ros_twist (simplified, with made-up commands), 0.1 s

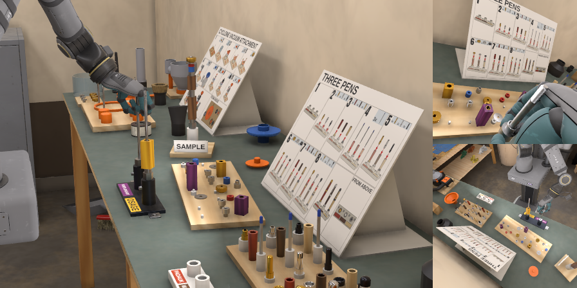R 424 316 955, 25 20 -95, 69 -73 3, 4, tips 15 26 90, 15 48 91, 5 37 58. Base. Camera 144 -1222 1339, 27 92 -28, 96 -29 -1

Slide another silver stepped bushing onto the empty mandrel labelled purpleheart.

twist: {linear: {x: 0.002, y: 0.000, z: -0.177}, angular: {x: 0.00, y: 0.00, z: 0.00}}
gripper: {position: 0.002}
thumb: {thumb_x: 0.000, thumb_y: 0.000, thumb_z: 0.000}
index: {index_x: 0.000, index_y: 0.000, index_z: 0.000}
middle: {middle_x: 0.000, middle_y: 0.000, middle_z: 0.000}
cmd_vel: {linear: {x: 0.000, y: 0.000}, angular: {z: 0.00}}
